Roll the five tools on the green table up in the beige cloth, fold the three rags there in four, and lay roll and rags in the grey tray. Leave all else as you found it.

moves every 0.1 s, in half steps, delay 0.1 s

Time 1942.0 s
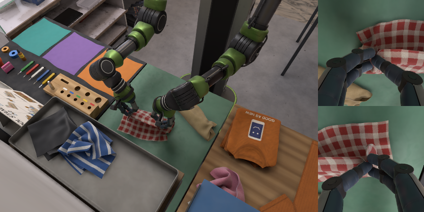C557 R461714376501600493408504538000t500493645i512503648m488501645e488661462 L497713361495600496408497539000t500509645i512498646m488497646e578662417

R493518477506498502500t500515493i500486493m500493497 L493520480502498494500
R491520478506498502500m500494497 L493520480502498497500
R493520480t500514493 L493522482502498497500
R494522481504498501500 L493522482502498497500
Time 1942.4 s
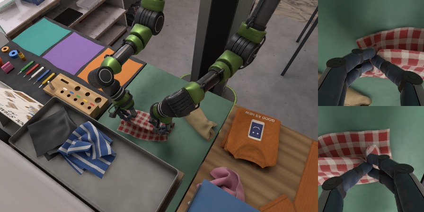C557 R459717372500600496407502537000t500494645i512502648m488500644e486658457 L496717358497600497407499538000t500509645i512498646m488497646e576661414

R494522481504498501500 L494522485502498494500
R496524482505498504500 L494522485
R496522485505500504500 L494522488502498497500
R500516490t500512494i500488494m500496498 L496516492
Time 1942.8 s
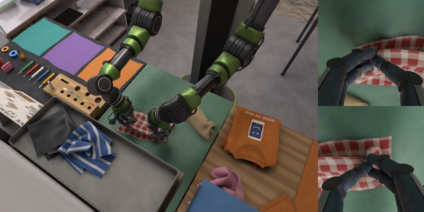C557 R458722368499600500407499536000t500494645i512502648m488500644e483654451 L494722355501600499407501536000t500509645i512498646m488497646e572657410

Rt500508497i500491496m500499500 L500506497501500498500
R502500501500500500500t500506497i500492496m500501500
hold
L502498501
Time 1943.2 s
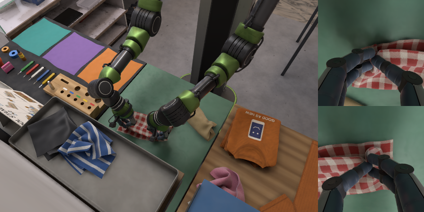C557 R458723368499600500407499536000t500493645i512503648m488502645e483654450 L494723354501600500407501536000t500509645i512498646m488497646e571657409

hold
Rm500499500
hold
L501498498
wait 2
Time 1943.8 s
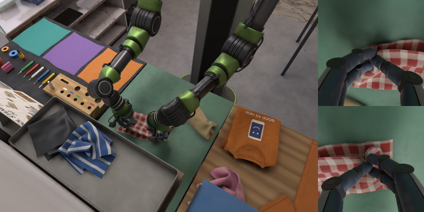C557 R458723368499600500407499536000t500493645i512503647m488502645e483654450 L494723354501600499407501536000t500509645i512498646m488497646e570657409

hold
R500502497 L501504498
R500506493 L501508496
R500510490 L500512493
R500512493 L502512491
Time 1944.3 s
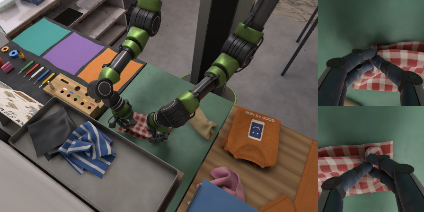C557 R458724367499600500407499536000t500493645i512503647m488502645e482653448 L494724353501600500407501536000t500509645i512498646m488497646e570656408

R499512494 L500510493
R501510496 L499510494
R501508496 L498508496
R500508497 L500510497
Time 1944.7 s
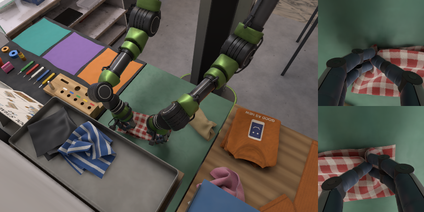C557 R458726366499600500407499537000t500493645i512503647m488502645e482652447 L494726351501600500407501536000t500509645i512498646m488497646e569655407

R500510497 L500510497
R500510497 L500510497
L501506498
hold
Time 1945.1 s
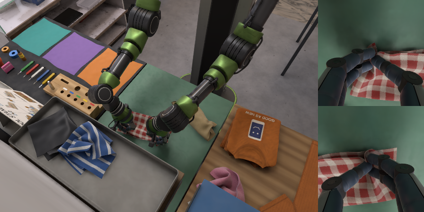C557 R457728365499600500407499536000t500493645i512503648m488501644e481650445 L493728351501600499407501536000t500509645i512498646m488497646e568654406

Rt500507497m500499500
R500500503t500509496i500490495m500498499
Rt500510496i500489495m500497499
Rt500512494i500488494m500496498
Rt500513494i500487494m500495498
Rt500514493i500486493m500494497
hold
L502498504
Rt500512494i500487494m500496498
Rt500508497i500491496m500499500
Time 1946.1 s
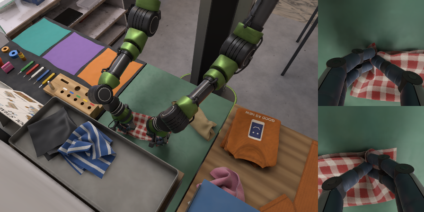C557 R457728365499600500407499536000t500494645i512503647m488500644e481650445 L493728351501600499407501536000t500509645i512498646m488497646e568654406

Rt500506498i500492497m500501501
hold
Rt500508497i500491496m500499500
Rt500510495i500489495m500498499
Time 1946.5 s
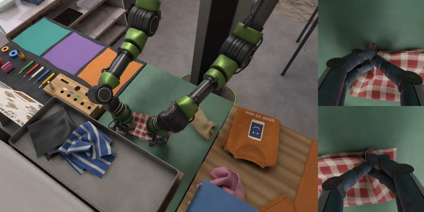C557 R457728365499600500407499536000t500493645i512503648m488501644e481650445 L493728351501600499407501536000t500509645i512498646m488497646e568654406

Rt500507497i500493496m500501500 L503498500t500489495i500508496m500507496
R498500503t500495499i500506498m500511502 L504498498t500501498i500494499m500494499
Rt500482500i500520499m500521502 L507498498t500515501i500480501m500480501
R495500504t500478501i500519499m500525503 L508498499t500520501i500475501m500476501
R495498504t500481501i500521500m500520501 Lt500519502i500478501m500480501
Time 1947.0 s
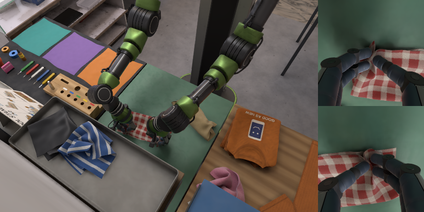C557 R457728365499600500407499536019t500480645i512516647m488517646e480650445 L494728351501600500407502536019t500520645i512483647m488482646e569654406

R495498504t500490500 L507498500t500510500i500488500
R496498505t500497500i500507500m500505500 L508498499i500496500m500496500
R496498505 Li500499500
R495498504 L507498498
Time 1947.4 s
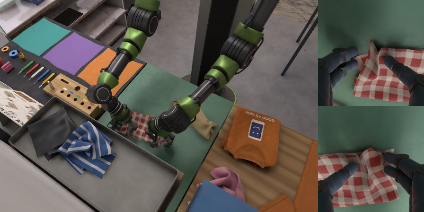C557 R456728365499600500407499536040t500471646i512528647m488528647e480650445 L495728350501600499407502536040t500529645i512472647m488472646e569655406

R495498504 L506498499
R495498504 L508498499
R496498505 L508498499
R496498505 L508498499
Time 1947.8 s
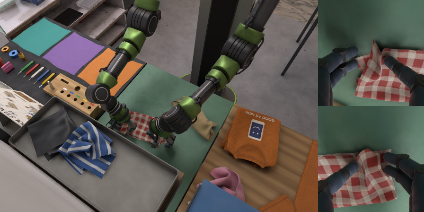C557 R454728366499600500407499536040t500471646i512528647m488528647e479650445 L496728350501600499407501536040t500529645i512472647m488472647e570655406

R496498505 L507498500
R496498505 L507500500
R495496504 L507500500
L506498499
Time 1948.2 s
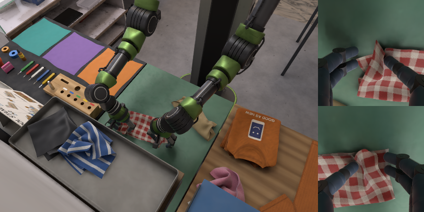C557 R454728366499600500407499536040t500471646i512528647m488528647e479650446 L497728349501600499407501536040t500529645i512472647m488472647e570655406

hold
hold
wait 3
R502498504
hold
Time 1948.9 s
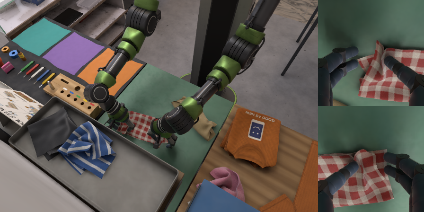C557 R453728366499600500407499536040t500471646i512528647m488528647e479650446 L497728349501600499407502536040t500529645i512472647m488472647e571655406

hold
hold
R500486503 L506488499
R500474503 L508476499
R498464503 L508464499
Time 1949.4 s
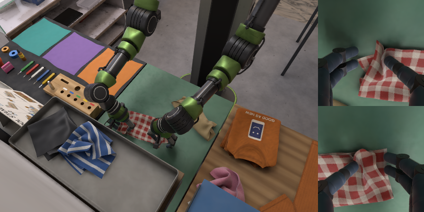C557 R453728367499600500407499536040t500471646i512528647m488528647e479650446 L497728349501600499407502536040t500529645i512472647m488472647e571655406

R496462505497500500500 L507462500499500502500
R492460511490502500500 L504460505494500505500
R490460520483502500500 L503460512491500508500
R487458530477504500500 L500456523487500510500
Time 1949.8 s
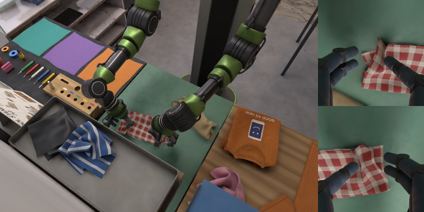C557 R452721367499600497407500537040t500471646i512528647m488528647e480654451 L498721349500600498407500536040t500529645i512472647m488472647e574658409

R487456540474504501500 L500456530486500512500
R486456545474504501500 L497456533485500514500
R486456545476504499500 L496458535485500514500
R486458542477504497500 L493458532484500511500
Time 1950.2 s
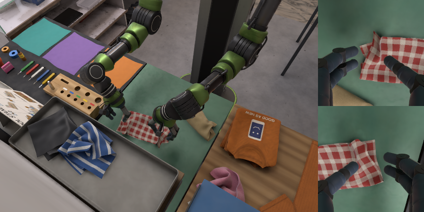C557 R450714373498599484408505539040t500471646i512528647m488528647e483659460 L498714353493599490407497537040t500529645i512472647m488472647e578661415

R485460539478502496500 L490460530485500506500
R487460538479502494500 L488460529485500506500
R487462538480502493500 L485462529485500504500
R487462538480502493500 L483462530485500504500
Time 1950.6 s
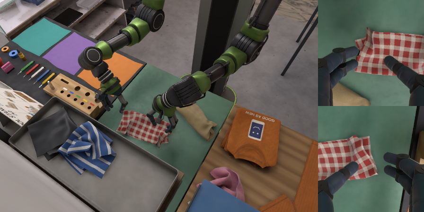C557 R447706380501595469409513539040t500471646i512528647m488528647e486664471 L496706359488597480407496537040t500529645i512472647m488472647e582665422

R489464537480500493500 L481464528485498504500
R493474525 L487474520
R498486513
hold
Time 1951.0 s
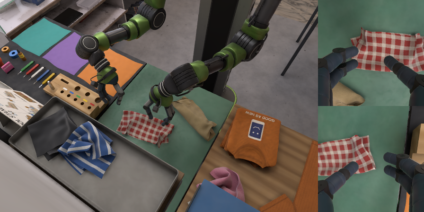C557 R445701385504591460410521537040t500471646i512528647m488528647e487665475 L493701363486595472407497536040t500529645i512472647m488472647e583665425

hold
hold
hold
R497496508 L490506507503500500500t500503500i500497500m500497500
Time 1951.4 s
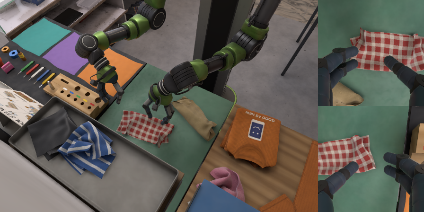C557 R445701385504592460410521537040t500471646i512528647m488528647e487665475 L493701363486595472407497536040t500529645i512472647m488472647e583665425

R489494514 L477516510504500498500
R484492518 L468524513505500496500
R484492518 L466524515505500496500
R485492516 L469526514507500498500
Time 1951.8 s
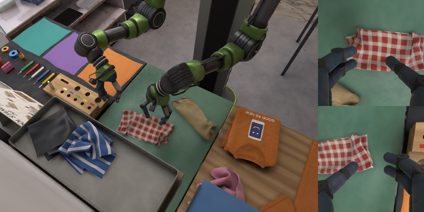C557 R443700387504591460410521537040t500471646i512528647m488528647e486665476 L489704364488596475407498536045t500532645i512469647m488470647e579664424

R488494516 L470526513507500498500
R488492516 L474526511508502496500
R489494514 L476528509508502496500
R489492514 L480528507508500496500
